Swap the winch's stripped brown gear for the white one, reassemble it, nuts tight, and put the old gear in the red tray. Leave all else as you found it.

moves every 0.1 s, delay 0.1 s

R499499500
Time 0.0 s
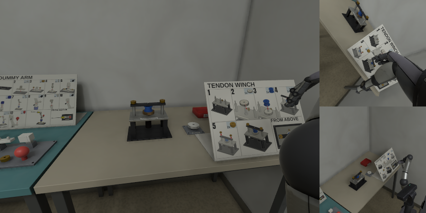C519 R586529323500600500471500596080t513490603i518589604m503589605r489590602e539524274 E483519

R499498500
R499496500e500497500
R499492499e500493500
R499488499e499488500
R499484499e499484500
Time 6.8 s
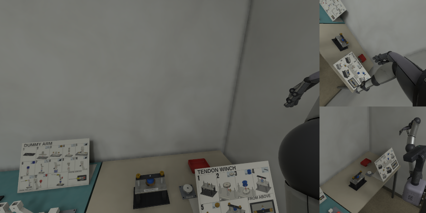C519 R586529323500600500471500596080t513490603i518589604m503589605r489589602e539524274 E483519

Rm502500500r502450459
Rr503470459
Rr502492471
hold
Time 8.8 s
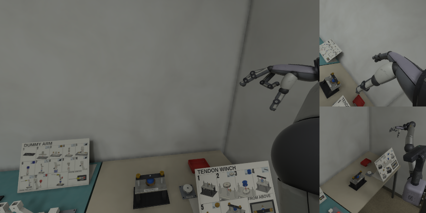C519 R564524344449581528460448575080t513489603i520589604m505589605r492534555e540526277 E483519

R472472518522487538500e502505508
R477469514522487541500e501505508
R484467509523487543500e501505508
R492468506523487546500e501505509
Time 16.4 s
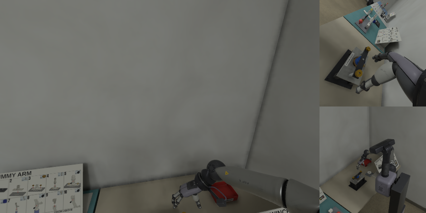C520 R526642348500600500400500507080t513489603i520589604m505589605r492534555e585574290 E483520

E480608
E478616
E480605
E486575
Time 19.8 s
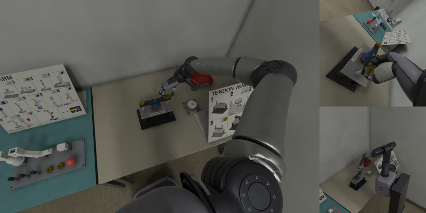C557 R509645357500600500402500483017t514525604i519555605m505555604r492534553e569566311 E476557

R497498500500430500500r500500498
R498499499500426501500r500500498
R498499499500424501500
R498499499500424500500t499522491r500500498
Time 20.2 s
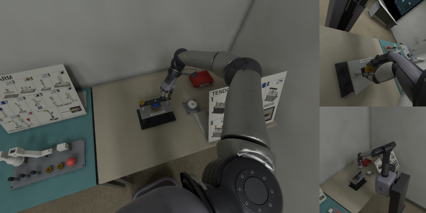C557 R509645357500600501443500418016t515525604i520554605m504555604r492534550e555570319 E476557

R498498499499424499500
R498499498499425499500
R498498498499425499500t498522492r500501498
R498498498500424499500
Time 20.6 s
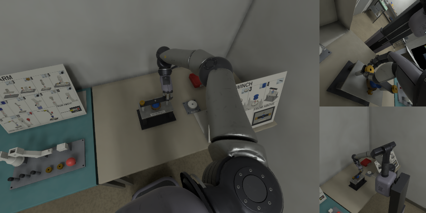C557 R509645357500600500522500402016t515525604i520554605m504555604r492534549e538572322 E476557

R499498498500424499500
R499499498500424499500
R499499498500424499500t498522491r500501500
R499499498500424499500
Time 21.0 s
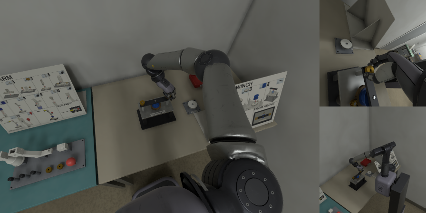C557 R509645357500600500587500450016t514525604i520554605m504555604r492535547e534566322 E476557

R499499498500424500500
R500499498500424500500
R500499498500424500500
R500499498500424499500
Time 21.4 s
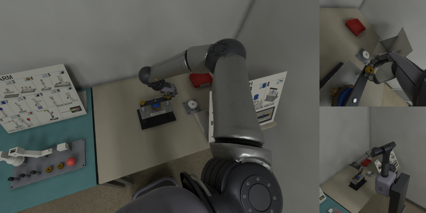C557 R509645357500600500595500531016t512525604i520553604m504555604r492536547e539558321 E476557

R500499498500424499500
R500499498500424500500t501524491i498492497
R500499498500424500500
R500499498500437500500
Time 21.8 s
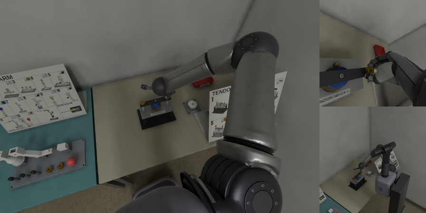C557 R509645357500600500540500592016t511524604i520552604m504554604r492536547e552552317 E476557

R501499498501459500500
hold
hold
hold
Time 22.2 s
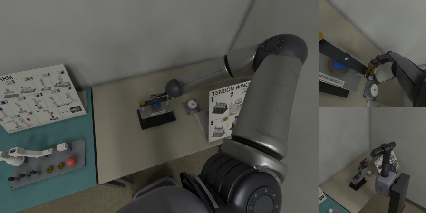C557 R509644357500600500495500600017t512525604i519553604m504555605r492536547e562550312 E476557

hold
R501498500499503500500t501518494i499493498m500492497
R501498500499510500500t500506498i500497499m500497499
R502498501499529500500t500499500i500501500m500501500
R502498500499549499500t500498500i500502500m500502500e469503514
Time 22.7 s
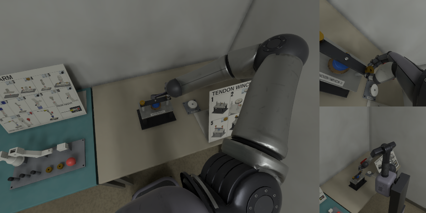C557 R509644357499600500497500600017t512525604i520554605m504555605r492536547e562550312 E476557

R501498500500565499500t500497500i499503500m500503500
R499499499500571499500t500497500i499504500m500504500
R498499499500573499500t501492499i500508500m500507500r500499504
R498499498500574499500t501492500m501506501
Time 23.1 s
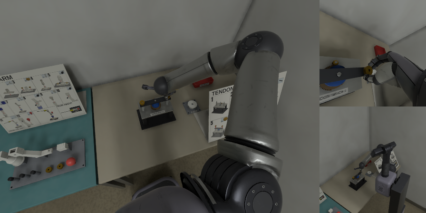C557 R510644357499600499555501584025t511520604i519557605m504558605r492536547e551551317 E476557

R498499497500574499500t501494500m501504500r500499505
R498499497500574499500t501499500m501502500r500499504
R498499497500574499500i500501501r500499504
R498500498499573499500
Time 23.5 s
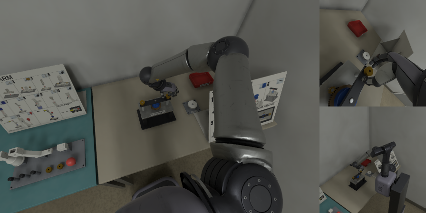C557 R510644357500600500599500516039t512513604i519564605m505564605r492534553e538557320 E476557

R499500498499573500500
R499499498499573500500
R499499499500573500500
R500499499500573499500
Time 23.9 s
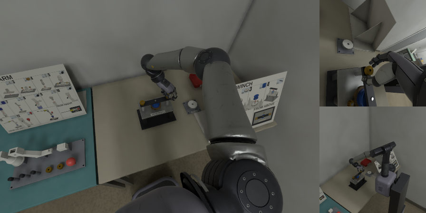C557 R509644357500600499579500439038t513514604i519564606m505565605r492534555e533566322 E476557

R500499499500573499500
R500499499499573499500
R500498499500574500500
R500499499500574500500
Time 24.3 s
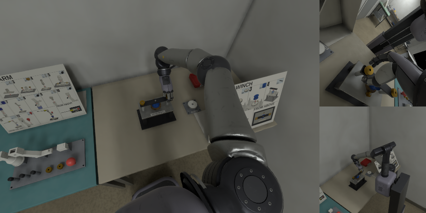C557 R509644357500600500510500400038t513514604i519564606m505565605r492534555e538571322 E476557

R500498498500574500500e562497487
R500498498499573500500
R499497498500573500500
R499498499500571500500
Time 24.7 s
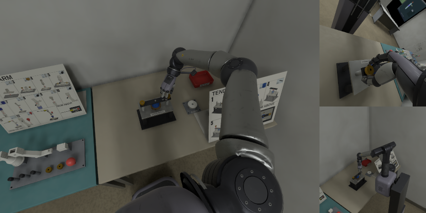C557 R509644357501600499434500425038t513514604i519564606m505565605r492534555e555570318 E476557

R498498498501558501500
R498499498501542502500
R498499498501524501500
hold
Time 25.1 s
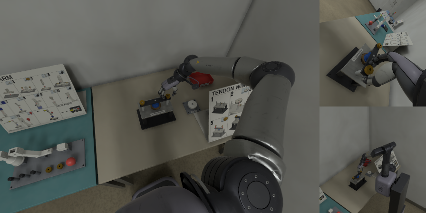C557 R509644357500600499401500484038t513514604i519564606m505565605r492534555e570567311 E476557

hold
hold
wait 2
R499499499500498500500t500508500i500490499m500492500
R499499499500497500500t500512500i500487499m500488500
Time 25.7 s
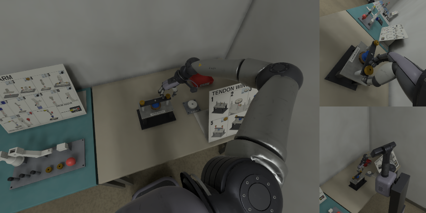C557 R509644357500600500400500494038t513514604i519564606m505565605r492534555e572566309 E476557

R499499499500495500500i500491499m500488500
R499499499500495500500t500505500i500495500m500495500
R500499499500493500500t500501500i500499500
R500500499500489500500t500510497i499495498m500496497r500500499
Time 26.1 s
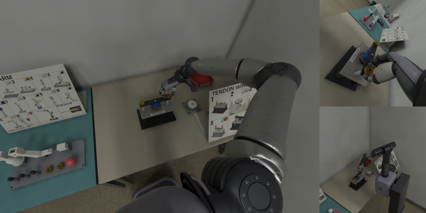C557 R509644357500600500401500490020t513522605i520555605m505555606r492534555e572567310 E476557

R500500499500471500500t501518494i499491497m500492496r500500497
R500500499501451500500t500513496i499493498m500494497
R499499499500435500500t500511497
R499499499500428500500r500500498
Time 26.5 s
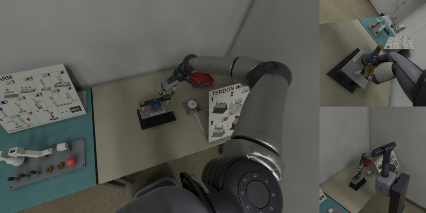C557 R509644357500600500407500464018t514524604i520554605m505555605r492534553e567568313 E476557

R499499499500426500500t500512496i499492497m499492497r500500498
R499499499500425500500t500515495i499491497r500500498
R499499499500425500500t500517494i499490497m500491496r500500498
R499499499500425499500r500500498
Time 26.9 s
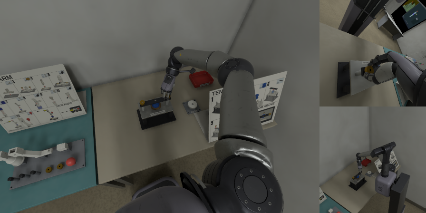C557 R509644357500600501461500408018t514524604i520554605m505555605r492534551e549572320 E476557

R499499499500425499500t500518494i498489497m500490496r500501498
R499499499500425499500i498490497
R499499499500425499500
R499499499500424499500
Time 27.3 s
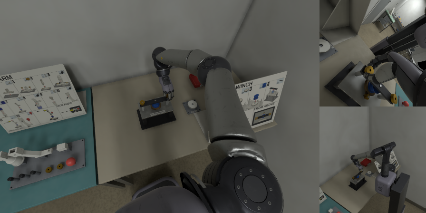C557 R509644357499600500542500409017t514523604i520553605m505554604r492535548e536571322 E476557

R499499499501424499500t500519493m500491497r500501499
R499499499501424500500
R499499498500424500500
R499499498500425500500
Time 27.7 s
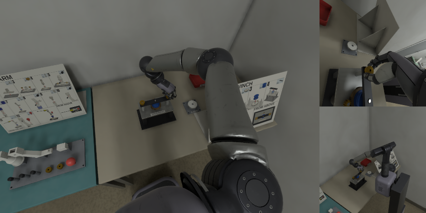C557 R510644357500600500595500470017t513524604i519553605m505554605r492536547e536564322 E476557

R500499498500425500500
R500499498500425500500
R500499498500425500500
R500499498500425500500
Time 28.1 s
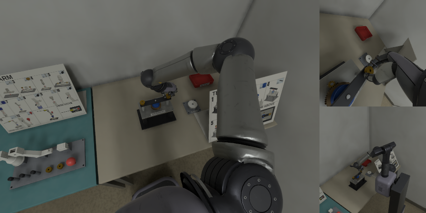C557 R510644357500600500586500551017t513523604i519552605m505553605r492536547e545556319 E476557

R500500498500425500500e554493480
R500499498500429500500
R500499497500448500500
hold
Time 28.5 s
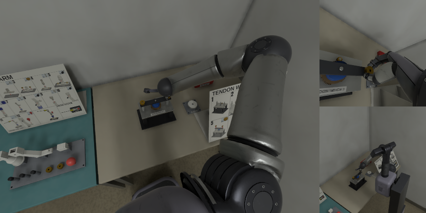C557 R509644357500600500521500598017t513523604i519552605m505553605r492536547e560553314 E476557

R500500498500488500500
hold
hold
hold
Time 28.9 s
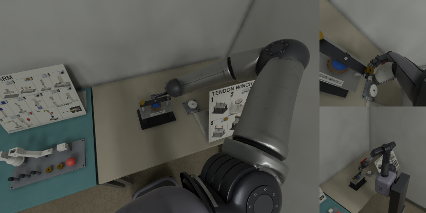C557 R509644357500600500495500600017t514524604i520553605m505554605r492536547e565552311 E476557

R501499499499505501500t499510498i499495499m500495499
R501498499498511501500t499500500i500499500m500499500
R501498500498530501500t500498500i500501500m500501500
R500499500498550500500t500498500i500503500m500503500
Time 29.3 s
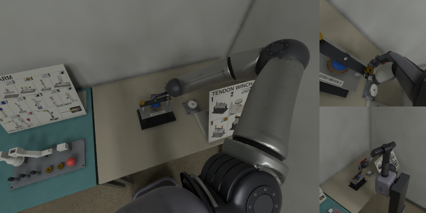C557 R509644357500600500496500600018t513523604i520553605m506554605r492536547e565552311 E476557

R500499499499565499500t500497500i500504500m500504500e456504519
R499499499500571498500t500493500i500509500m500509500r500499502
R498499498500573498500t500492500i500508500r500499504
R498499498500574498500r500499504
